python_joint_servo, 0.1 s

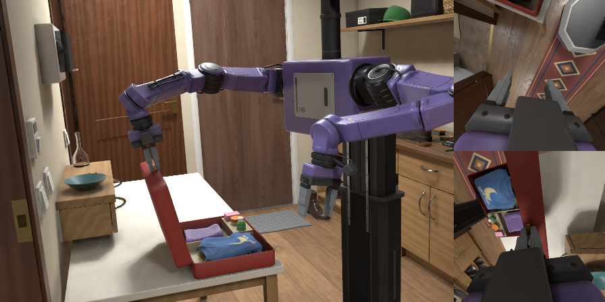R joints 100 10 62 40 -22 -109 -15, 634 -139 302, -17 5 -98, 95 -26 -17, 8. L joints 53 87 105 142 -94 -82 -11, 353 264 202, 21 -5 -98, -97 8 -21, 70. Torso joints 807. Base. Camera 1125 1207 619, -47 -86 -20, -87 49 -7
right.servo_j([1.753, 0.170, 1.082, 0.698, -0.380, -1.895, -0.259])
right.gripper.move(0.008)
left.servo_j([0.923, 1.517, 1.836, 2.486, -1.641, -1.437, -0.200])
left.gripper.move(0.070)
torso.move(0.807)
base.move(0.000, 0.000, 0.000)

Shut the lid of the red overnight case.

right.servo_j([1.754, 0.171, 1.081, 0.703, -0.380, -1.893, -0.257])
right.gripper.move(0.005)
